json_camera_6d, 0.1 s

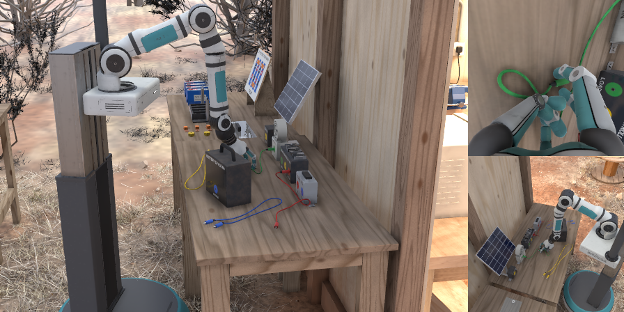R 44 54 2506, 39 76 52, 74 7 -66, 46, tips 0 32 90, 32 -11 147, 20 28 147, -16 22 108, 18 6 106. Base. Camera 897, -1 -94 -33
{"arm": {"position": [0.044, 0.054, 2.506], "rotation": [0.542, -0.649, 0.534, 0.744, 0.075, -0.664], "gripper": 0.046, "thumb": [0.000, 0.032, 0.090], "index": [0.032, -0.011, 0.147], "middle": [0.020, 0.028, 0.147], "ring": [-0.016, 0.022, 0.108], "little": [0.018, 0.006, 0.106]}, "base": [0.000, 0.000, 0.000]}

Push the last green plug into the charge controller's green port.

{"arm": {"position": [0.044, 0.049, 2.504], "rotation": [0.542, -0.649, 0.534, 0.744, 0.075, -0.664], "gripper": 0.043, "thumb": [0.000, 0.028, 0.101], "index": [0.033, -0.011, 0.147], "middle": [0.020, 0.028, 0.147], "ring": [-0.016, 0.022, 0.108], "little": [0.023, 0.008, 0.091]}, "base": [0.000, 0.000, 0.000]}
